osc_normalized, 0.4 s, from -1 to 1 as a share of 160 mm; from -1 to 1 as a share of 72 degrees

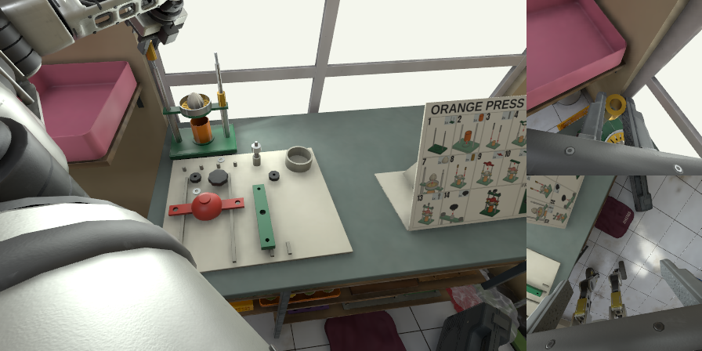R 505 -212 407, 0 0 -100, 0 -100 0, 110. L 383 667 312, -7 70 -71, 100 10 0, 21. Base. Head 41 48. Camera 99 52 539, 50 44 -74, 66 -75 0

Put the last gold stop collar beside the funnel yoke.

[0.000, 0.000, 0.000, 0.000, 0.000, 0.000, -1.00, -0.001, 0.003, -0.150, 0.000, 0.000, 0.000, 0.99, 0.000, 0.000, 0.000, 0.000, 0.000]
